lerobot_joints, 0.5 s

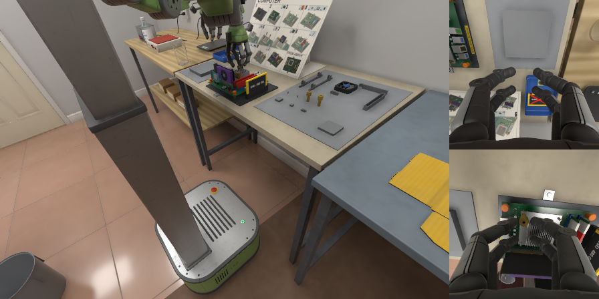R joints -46 16 35 44 140 118 -88, 433 173 873, 0 0 -100, 9 -100 0, 20, tips 19 -18 146, 18 18 147, -18 19 146, -18 -18 146. L joints 28 -10 65 56 124 142 4, 460 398 952, 0 0 -100, 4 100 0, 28, tips 18 22 146, 18 -22 147, -18 -23 147, -18 22 146. Torso joints 781. Base. Camera -132 -549 1193, 37 65 -66, 80 -59 -13
{"right_j1.pos": -46.4, "right_j2.pos": 16.5, "right_j3.pos": 35.1, "right_j4.pos": 44.3, "right_j5.pos": 140.4, "right_j6.pos": 117.8, "right_j7.pos": -88.4, "right_grip.pos": 16, "right_thumb_x.pos": 18.6, "right_thumb_y.pos": -17.9, "right_thumb_z.pos": 146.1, "right_index_x.pos": 18.4, "right_index_y.pos": 18.4, "right_index_z.pos": 146.5, "right_middle_x.pos": -18.4, "right_middle_y.pos": 18.6, "right_middle_z.pos": 146.2, "right_ring_x.pos": -18.4, "right_ring_y.pos": -18.2, "right_ring_z.pos": 146.4, "left_j1.pos": 27.7, "left_j2.pos": -10.3, "left_j3.pos": 64.8, "left_j4.pos": 55.6, "left_j5.pos": 124.3, "left_j6.pos": 142.1, "left_j7.pos": 4.4, "left_grip.pos": 22, "left_thumb_x.pos": 18.4, "left_thumb_y.pos": 22.0, "left_thumb_z.pos": 146.2, "left_index_x.pos": 18.4, "left_index_y.pos": -21.9, "left_index_z.pos": 146.9, "left_middle_x.pos": -18.4, "left_middle_y.pos": -22.6, "left_middle_z.pos": 146.6, "left_ring_x.pos": -18.4, "left_ring_y.pos": 22.4, "left_ring_z.pos": 146.5, "t1.pos": 781.1, "forward.pos": 0.0, "left.pos": 0.0, "turn_left.pos": 0.0}

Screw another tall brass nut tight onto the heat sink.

{"right_j1.pos": -45.0, "right_j2.pos": 13.9, "right_j3.pos": 40.4, "right_j4.pos": 40.4, "right_j5.pos": 141.2, "right_j6.pos": 116.4, "right_j7.pos": -132.3, "right_grip.pos": 10, "right_thumb_x.pos": 18.6, "right_thumb_y.pos": -12.7, "right_thumb_z.pos": 146.6, "right_index_x.pos": 18.4, "right_index_y.pos": 17.1, "right_index_z.pos": 146.6, "right_middle_x.pos": -18.4, "right_middle_y.pos": 13.1, "right_middle_z.pos": 146.1, "right_ring_x.pos": -18.4, "right_ring_y.pos": -12.8, "right_ring_z.pos": 146.2, "left_j1.pos": 27.7, "left_j2.pos": -10.3, "left_j3.pos": 64.8, "left_j4.pos": 55.7, "left_j5.pos": 124.3, "left_j6.pos": 142.1, "left_j7.pos": 4.4, "left_grip.pos": 22, "left_thumb_x.pos": 18.4, "left_thumb_y.pos": 22.0, "left_thumb_z.pos": 146.2, "left_index_x.pos": 18.4, "left_index_y.pos": -21.3, "left_index_z.pos": 146.8, "left_middle_x.pos": -18.4, "left_middle_y.pos": -22.7, "left_middle_z.pos": 146.6, "left_ring_x.pos": -18.4, "left_ring_y.pos": 22.5, "left_ring_z.pos": 146.4, "t1.pos": 781.1, "forward.pos": -0.1, "left.pos": 0.0, "turn_left.pos": 0.0}
